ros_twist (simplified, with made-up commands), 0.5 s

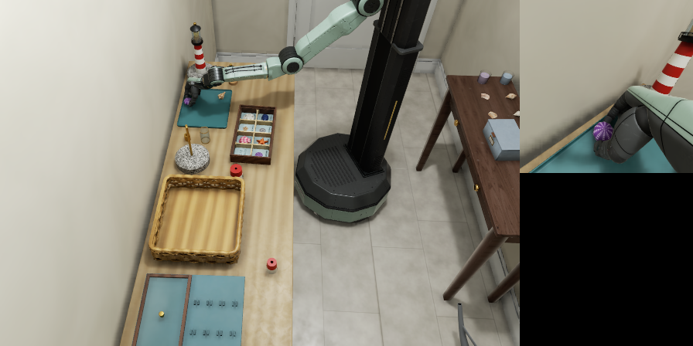R 839 -221 33, 42 4 -91, 9 -100 0, 23, tips 20 26 149, 20 85 150, 8 52 85, -13 49 75. Base. Camera 1041 1440 1522, -20 -59 -79, -94 33 0

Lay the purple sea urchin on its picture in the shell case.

twist: {linear: {x: -0.001, y: 0.000, z: 0.062}, angular: {x: 0.00, y: 0.00, z: 0.00}}
gripper: {position: 0.009}
thumb: {thumb_x: 0.000, thumb_y: 0.000, thumb_z: 0.000}
index: {index_x: 0.000, index_y: 0.000, index_z: 0.000}
middle: {middle_x: 0.000, middle_y: 0.002, middle_z: -0.003}
ring: {ring_x: 0.000, ring_y: 0.001, ring_z: -0.002}
cmd_vel: {linear: {x: 0.000, y: 0.000}, angular: {z: 0.000}}
